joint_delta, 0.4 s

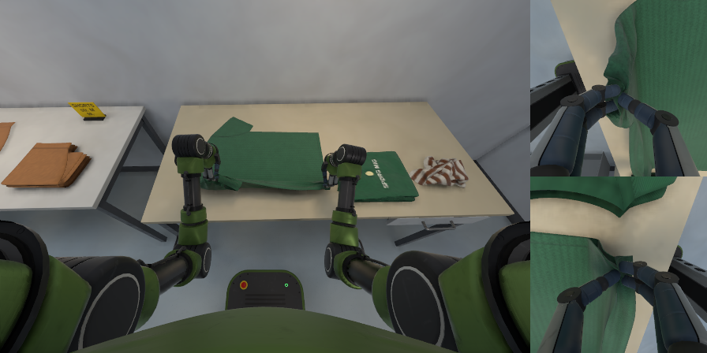R joints 10 10 105 13 -87 161, 538 -280 874, -16 0 -99, -96 -21 16, 0, tips 0 -6 141, 12 8 144, -12 11 145. L joints 1 11 119 10 -97 168, 522 209 954, -11 0 -99, 96 -27 -11, 0, tips 0 6 142, 12 -6 144, -12 -5 144. Torso joints 614. Base. Head 0 57. Camera 103 0 1606, 54 0 -84, 0 -100 0

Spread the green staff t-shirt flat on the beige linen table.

R487609363480425521500t500518490i500482491m500481491 L498646281498503500500t500479488i500516492m500515492 B500500500 E499500
